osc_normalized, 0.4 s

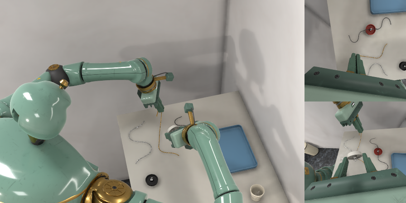R 472 -204 962, 28 67 -69, 89 -45 -8, 44. L 584 -71 895, 14 -27 -95, -89 -45 -1, 1. Camera -287 -709 2184, 52 40 -76, 55 -83 -7

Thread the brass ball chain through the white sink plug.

[0.000, 0.000, 0.000, 0.000, 0.000, 0.000, 0.37, -0.004, 0.013, 0.549, -0.215, -0.099, -0.010, 1.00]
